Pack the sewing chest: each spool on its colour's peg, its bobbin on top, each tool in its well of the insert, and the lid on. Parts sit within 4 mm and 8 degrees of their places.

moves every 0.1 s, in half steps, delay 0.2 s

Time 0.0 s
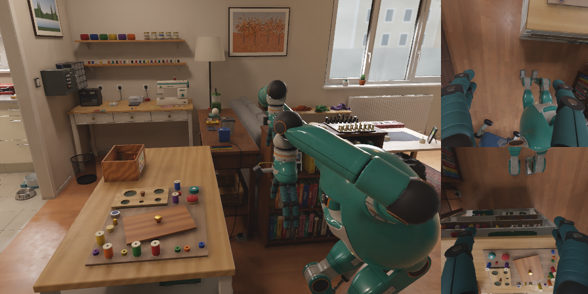C520 R556597520500600500512500401126t500425646i512574647m488574647e560563591 L545604423500600500486500599126t500575645i512426647m488426647e599571379

hold
R500494500e490506497 L500494500e494504498
R502482500e475510489 L502482500e484508497
R502468500e469504486 L502466500e480502495
R502454500500500502500e473492481 L500452500500500502500e480490499
R502444500e479486479 L500444502e480480505
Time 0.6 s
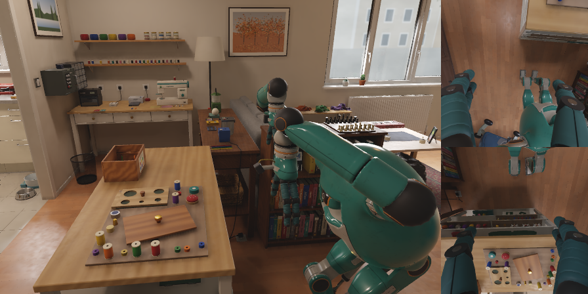C520 R556594520500600500512500401126t500425646i512574647m488574647e557564590 L545601423500600500486500599126t500575645i512426647m488426647e597572379

R500448500e485482483 L502450500e488472505
R500456500e491474488 L502456500e500462504
R500458500e500466494 L500456500e504456504
R502458500e506460498 L500456500e504454504
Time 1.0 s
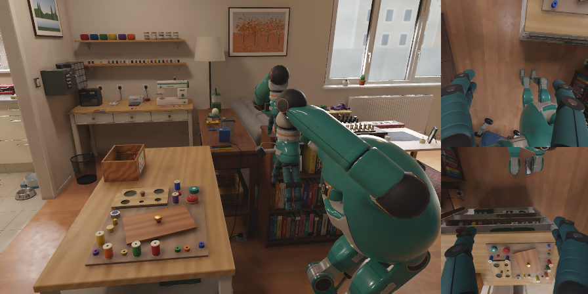C520 R556583520499600499512500401126t500425646i512574647m488574647e553561586 L546589423499600500486500599126t500575645i512426647m488426647e593568379

R500458500e510458501 L500458500e504456504
R498464500e508462502 L498466500e502462504
R496480500e506470506 L496482500500500498500e504468502
R496496500500500498500 L496498500
